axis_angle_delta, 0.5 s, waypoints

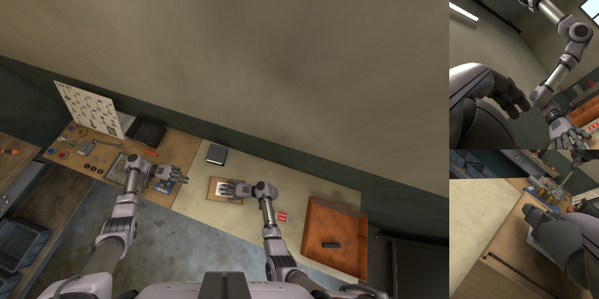R 290 -72 27, 0 24 -97, 15 96 23, 30, tips 55 104 74, 30 144 97, 5 154 101, -20 145 97, -44 122 86. L 345 213 193, -15 -80 -59, 11 58 -81, 60, tips 15 -9 124, 24 -84 125, 5 -84 125, -11 -40 66, -27 -37 60. Base. Head 0 69. Camera 216 0 965, 36 0 -93, 0 -100 0

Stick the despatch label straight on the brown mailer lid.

right position: -1.0 -5.6 -0.4; rotation: -0.93 0.32 0.19 1.5; gripper: 1.5; index: 0.0 0.0 -0.1; middle: 0.0 -1.0 1.1; ring: 0.0 0.0 0.0; little: 0.0 0.0 0.0
left position: 0.0 -0.1 0.0; gripper: 6.0; thumb: 0.0 0.0 0.0; index: 0.0 0.0 0.0; middle: 0.0 0.0 0.0; ring: 0.0 0.0 0.0; little: 0.0 -0.1 0.0
base: 0.0 0.0 0.0
